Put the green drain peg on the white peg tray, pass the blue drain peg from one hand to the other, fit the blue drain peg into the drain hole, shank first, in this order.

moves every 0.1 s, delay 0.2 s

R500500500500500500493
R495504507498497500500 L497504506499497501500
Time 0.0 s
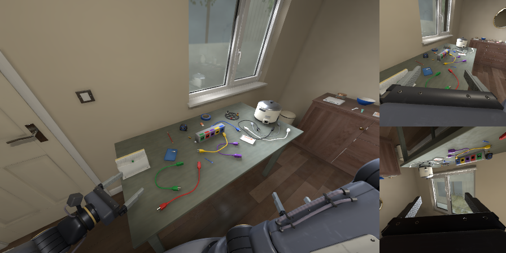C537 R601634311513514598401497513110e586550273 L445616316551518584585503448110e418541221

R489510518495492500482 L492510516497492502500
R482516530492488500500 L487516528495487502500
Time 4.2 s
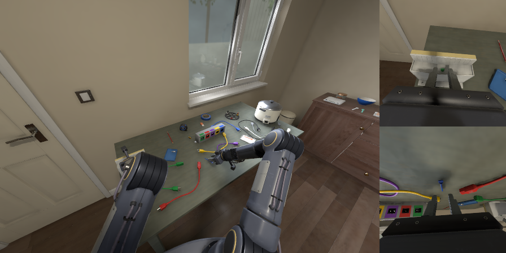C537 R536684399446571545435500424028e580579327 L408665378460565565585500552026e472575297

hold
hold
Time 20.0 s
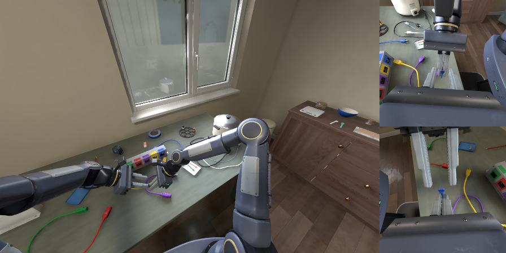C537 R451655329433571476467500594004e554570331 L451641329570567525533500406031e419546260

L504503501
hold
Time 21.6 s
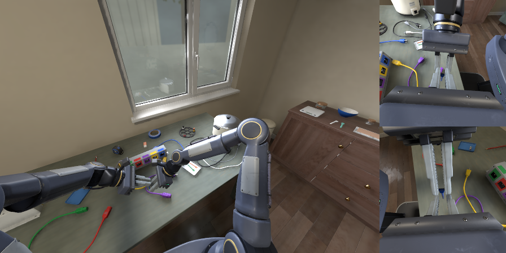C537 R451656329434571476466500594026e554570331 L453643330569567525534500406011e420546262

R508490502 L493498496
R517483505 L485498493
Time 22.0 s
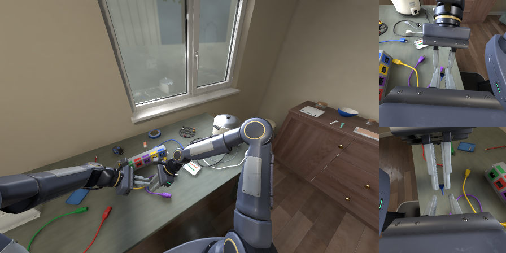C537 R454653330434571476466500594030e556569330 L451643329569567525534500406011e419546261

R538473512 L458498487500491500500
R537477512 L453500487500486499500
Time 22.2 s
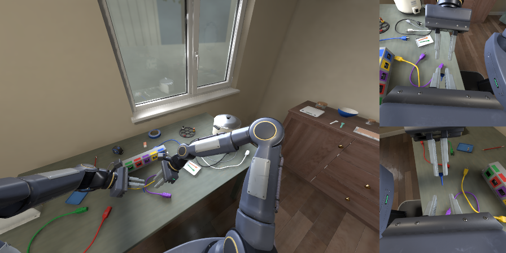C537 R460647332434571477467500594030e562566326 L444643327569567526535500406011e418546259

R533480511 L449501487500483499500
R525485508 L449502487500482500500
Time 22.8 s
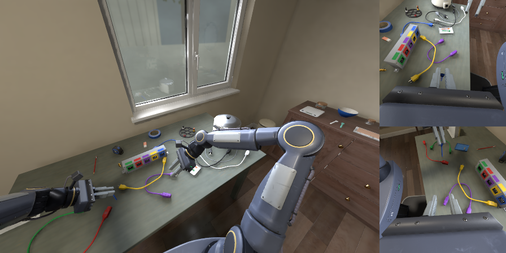C537 R477637338433571477466500594030e575561313 L412643319556567549566499425011e411546249

L449502486500482500500
L448501486501481500500
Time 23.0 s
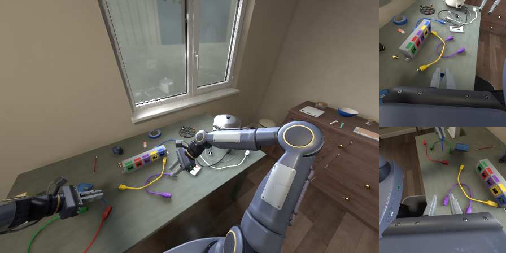C537 R477637338434571476466500594030e575561313 L400644316549566556576499435011e409546247

L447501486501481500500e493504502
L447502486500482501500
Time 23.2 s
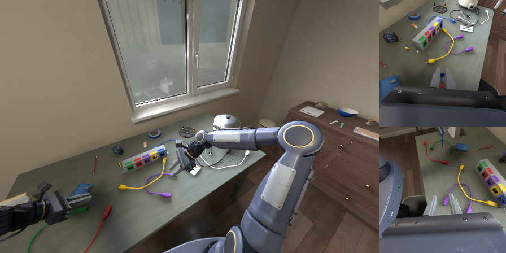C537 R477637338434571476466500594030e575561313 L389644313541566563584499446011e408547246

L449502486500482501500
L448501485501481500500
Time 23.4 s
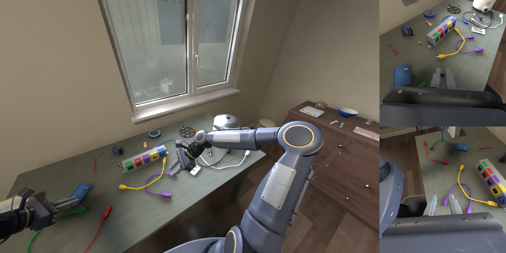C537 R477637338434571476466500594030e575561314 L377645310532566568591499458011e406548247

L447501485501481500500
L448502485500482500500
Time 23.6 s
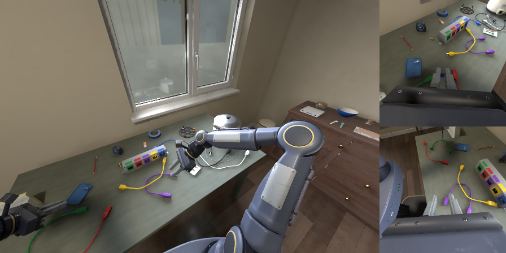C537 R477637338434571476466500594030e575561313 L365645307522566572596500471011e404549247

L447502485500482500500
L448501485501482501500
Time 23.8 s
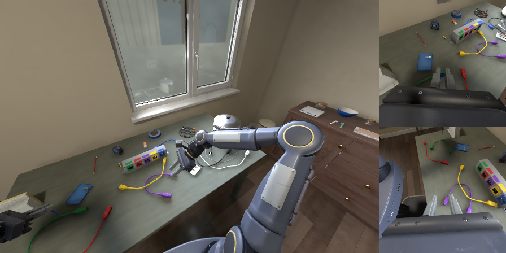C537 R477637338434571476466500594030e575561314 L353646304512566575599499485011e401551248

L447501484501481501500
L448501484500481501500
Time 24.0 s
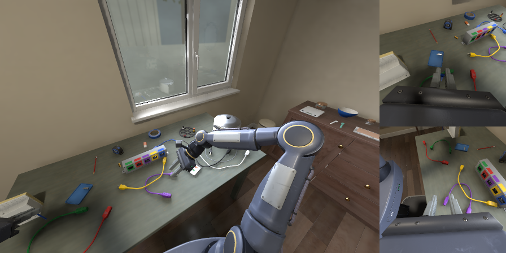C537 R477637338434571476466500594030e575561313 L341646300502565576600499499011e398553249

L447501484500481501500e486514509
L447501484500481501500e485516509
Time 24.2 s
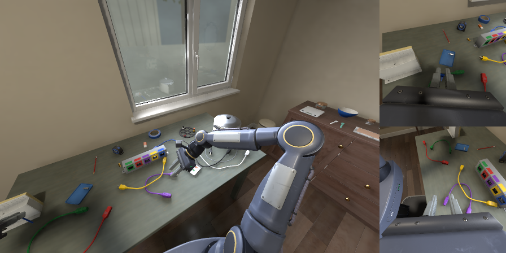C537 R477637338434571476466500594030e575561314 L330647297491565575599499513011e395556250

L449501484501482500500e485517507
L448501484501482501500
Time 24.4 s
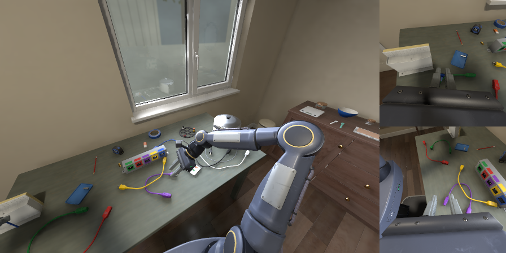C537 R477637338434571476466500594030e576561314 L318647293480565573596500527011e392559252

L451503491500484501500
L458504501500487501500
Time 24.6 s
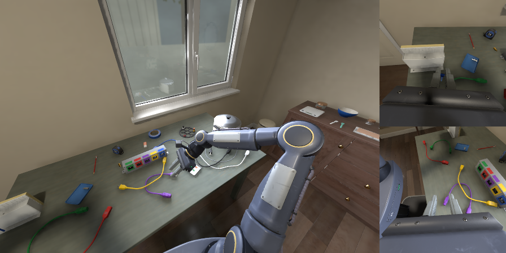C537 R477637338434571476466500594030e576561314 L306648290470565570592499540011e388563253

L471505510500492501500
L485505515
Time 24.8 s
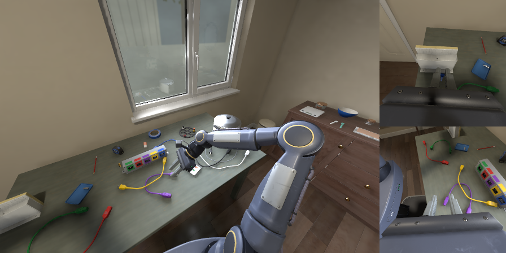C537 R477637338434571476466500594030e576561314 L296649288463565566587500549011e385568255

L495502510
hold
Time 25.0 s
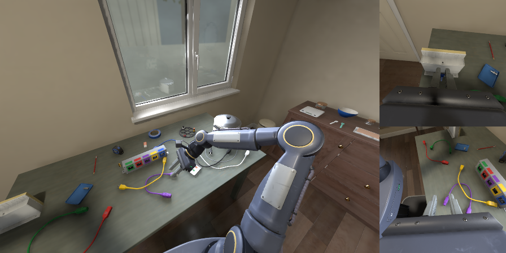C537 R477637338434571476466500594030e576561313 L290650291459565564585500553011e382572257

hold
hold
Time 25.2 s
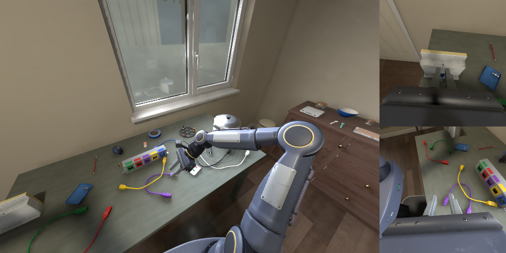C537 R477637338434571476466500594030e576561313 L289651293459565564584500554011e381574258

L501499500
hold
L499499504
L494500511
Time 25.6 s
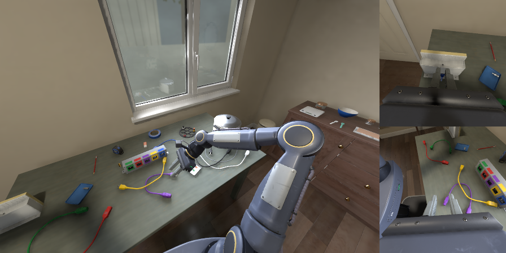C537 R477637338434571476466500594030e576561313 L289651293459565565585500553011e381574258

L490501519
L486502525
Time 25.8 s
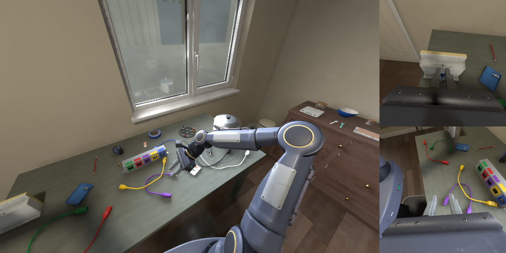C537 R477637338434571476466500594030e576561314 L288651294459565565585500553011e381574258

L485503527
L485504526
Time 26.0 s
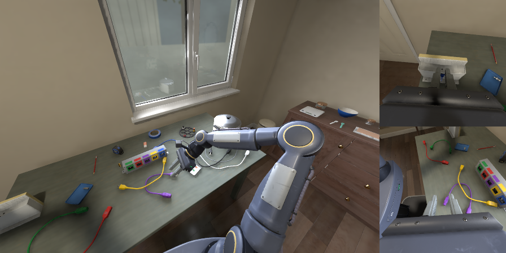C537 R477637338434571476466500594030e576561313 L285651299459565565585500553011e380577260

L489505518
L496506507
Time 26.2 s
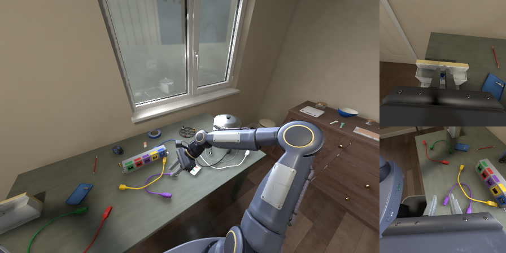C537 R477637338434571476466500594030e576561313 L282653306459565564585500553011e378582263

L500505501
L502505499
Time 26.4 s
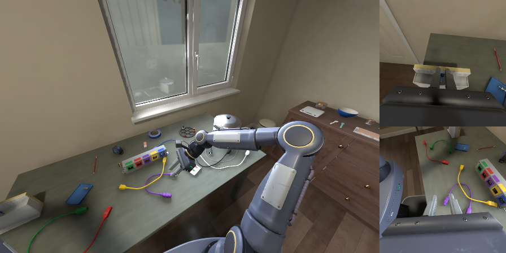C537 R477637338434571476466500594030e576561313 L280654309459565564585500553011e376586264

L502505499
L501504500
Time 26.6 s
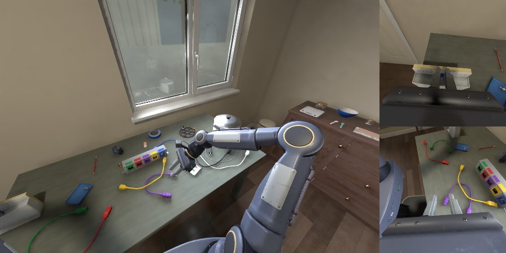C537 R477637338434571476466500594030e576561313 L280656309459565565585500553011e376587264

L501502500
hold
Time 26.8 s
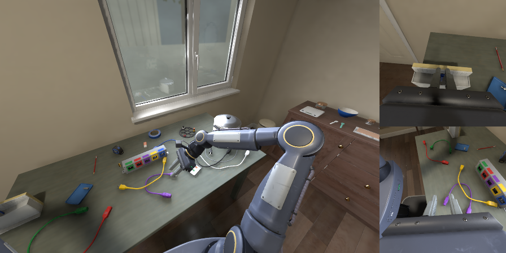C537 R477637338434571476466500594030e576561313 L280657309459565564584500553011e376588264

hold
hold
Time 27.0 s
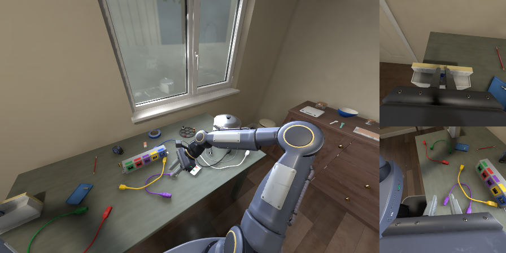C537 R477637338434571476466500594030e576561313 L280658309459565564584500553011e375588264

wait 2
L502498500501501500500
Le501502503
L501498500
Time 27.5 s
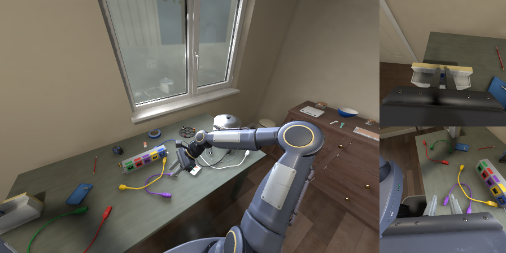C537 R477637338434571476466500594030e576561313 L280658309459565564585500553011e375588264

L501498500
hold
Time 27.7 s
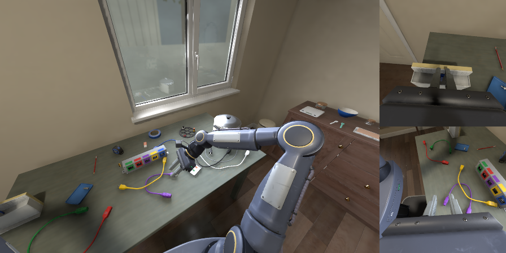C537 R477637338434571476466500594030e576561313 L280658309460564565585500553011e376589265

L501499500
L501503500
L501508500
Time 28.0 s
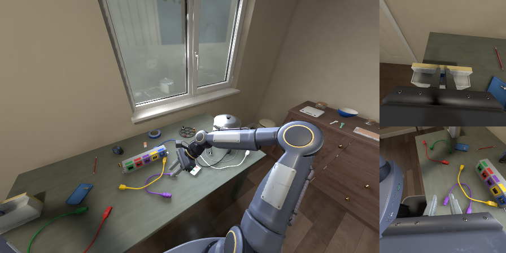C537 R477637338434571476466500594030e576561313 L280657309460564565585500553011e376589265

L501513500
L501514499
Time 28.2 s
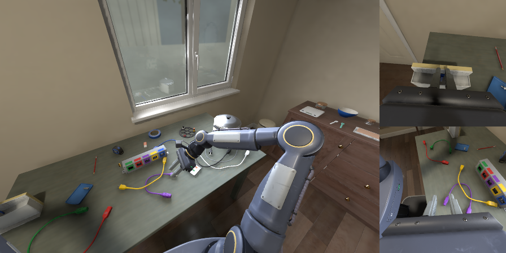C537 R477637338434571476466500594030e576561314 L280658309460564565585500553011e375589265

L501515499
L502515499
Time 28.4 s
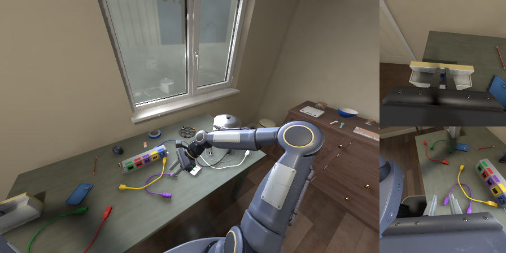C537 R477637338434571476466500594030e576561313 L280661309460564565585500553011e375591265

L501513499
L501510499
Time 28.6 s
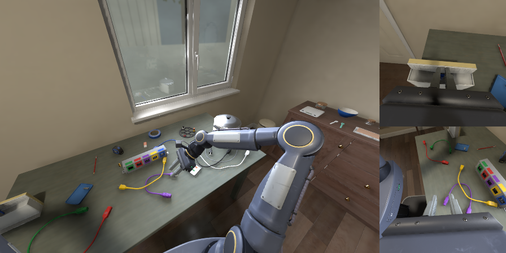C537 R477637338434571476466500594030e576561313 L280665309460564565585500553011e374593265

L501508499
L501506500
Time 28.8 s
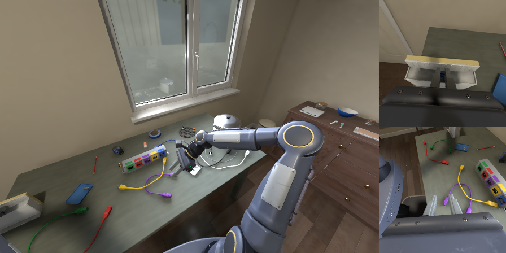C537 R477637338434571476466500594030e576561313 L280668309460564565585500553011e373594265

L501504500
L501503500
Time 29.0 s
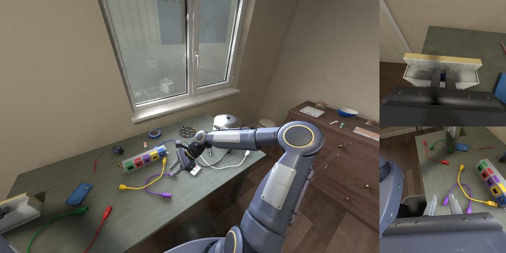C537 R477637338434571476466500594030e576561313 L280670309460564565585500553011e373596265

hold
L501504500
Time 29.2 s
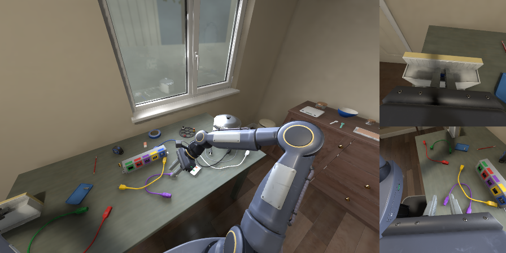C537 R477637338434571476466500594030e575561314 L280670309459564565585500553011e372596265

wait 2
L501501500
L501499500499500499517
hold
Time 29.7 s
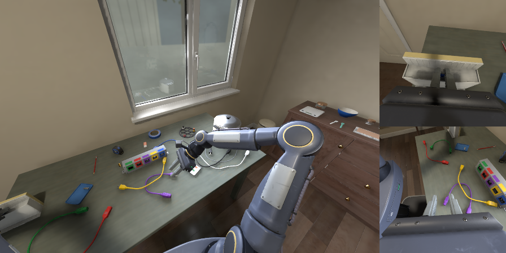C537 R477637338434571476466500594030e575561314 L279670309459564566585500553011e372596265

hold
hold
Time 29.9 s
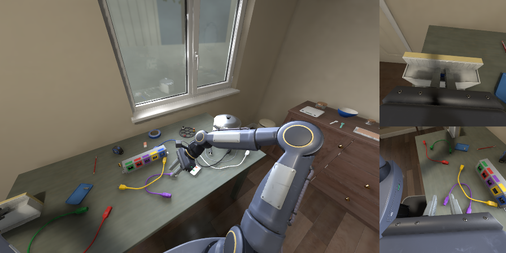C537 R477637338434571476466500594030e576561314 L280670309460564565585500553011e373596265

hold
hold
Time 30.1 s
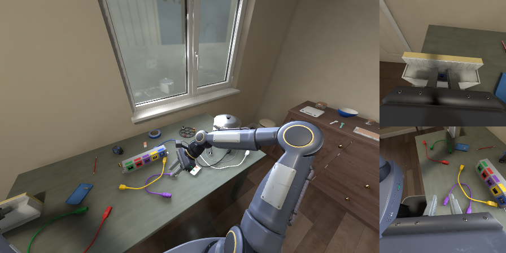C537 R477637338434571476466500594030e576561313 L280671309460564565585500553028e373596265

L502497498
L503493496
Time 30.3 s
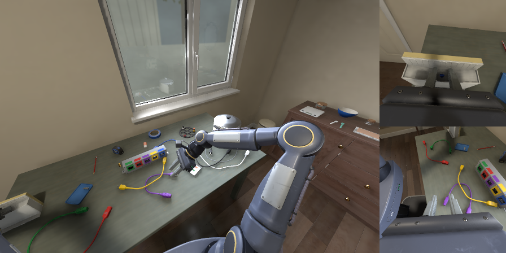C537 R477637338434571476466500594030e576561313 L280671309460565565585500553028e373596265

L504488494
L508482489
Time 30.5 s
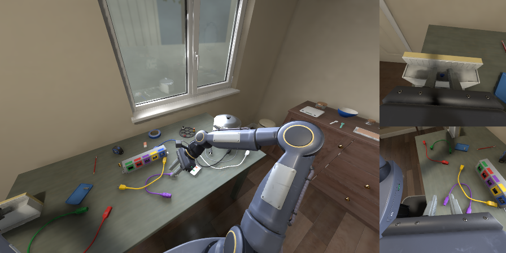C537 R477637338434571476466500594030e576561313 L280670309460565565585500553028e373596265

L511477484
L516474476
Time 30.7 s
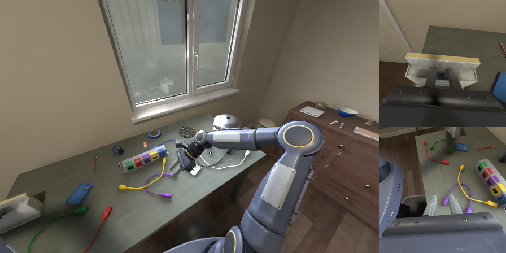C537 R477637338434571476466500594030e576561313 L281667307460565565585500553028e373593264

L519474470e514467490
L520473468500500500500e515468489
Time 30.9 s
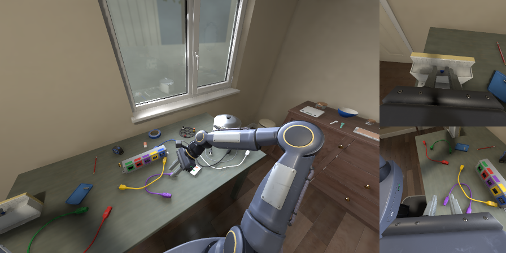C537 R477637338434571476466500594030e576561313 L284662303460564565585500553028e375588263

L520474469
L518478473
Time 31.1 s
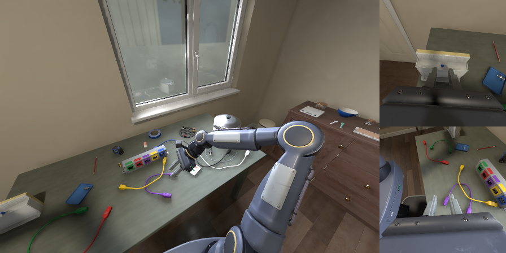C537 R477637338434571476466500594030e576561314 L288656296459564565585500553028e378580260

L514483479
L508491489
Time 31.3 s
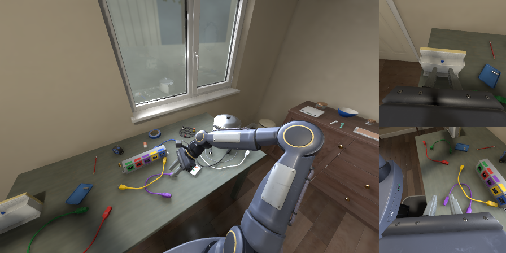C537 R477637338434571476466500594030e576561313 L292651290459564565585500553028e381573257

L503496496
hold
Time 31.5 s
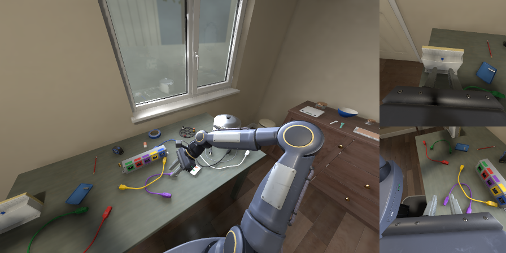C537 R477637338434571476466500594030e575561314 L294648286459564565585500553028e384569255

hold
hold
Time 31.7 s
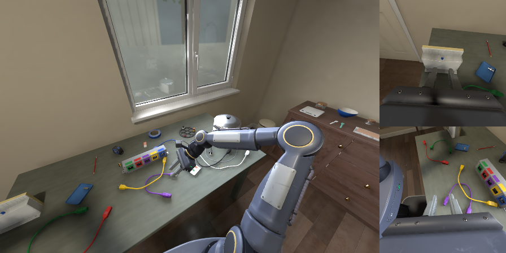C537 R477637338434571476466500594030e576561314 L294648286460564565585500553028e384568254

L501499499
hold
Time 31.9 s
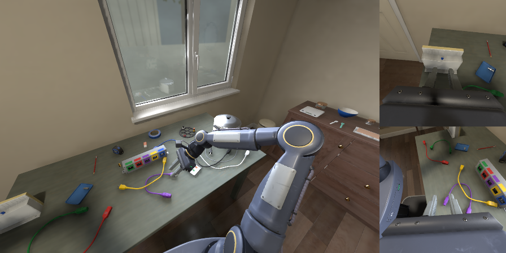C537 R477637338434571476466500594030e576561314 L294648286460564565585500553028e384568254

hold
hold
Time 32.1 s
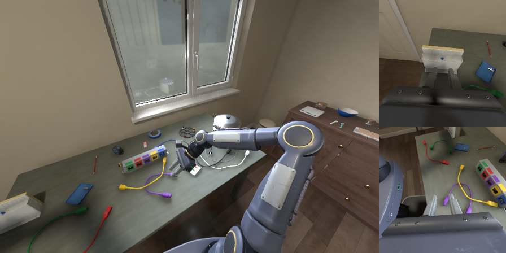C537 R477637338434571476466500594030e576561314 L294648286460564565585500553028e384568254

hold
hold
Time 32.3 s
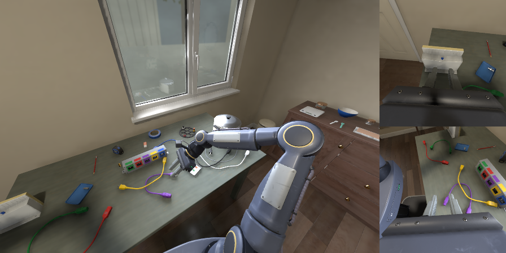C537 R477637338434571476466500594030e576561314 L294648286460564565585500553028e384568254

done
